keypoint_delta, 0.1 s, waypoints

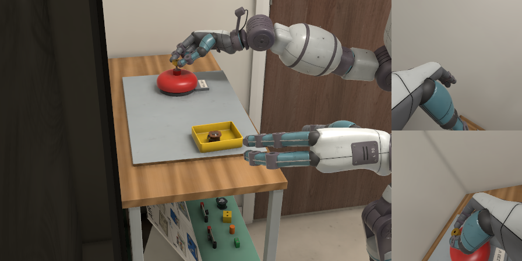R -47 584 1406, -75 41 -51, -54 5 84, 9, tips 22 38 153, 24 78 155, 9 56 79. L 148 442 725, -63 33 70, 77 16 61, 119, tips 21 13 152, 30 -130 154, 6 -130 154. Base. Camera 684, 0 51 86, 100 0 0

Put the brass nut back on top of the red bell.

R500504499495500507505499493t501506499i501494499m500499500 L500500500 B500500500
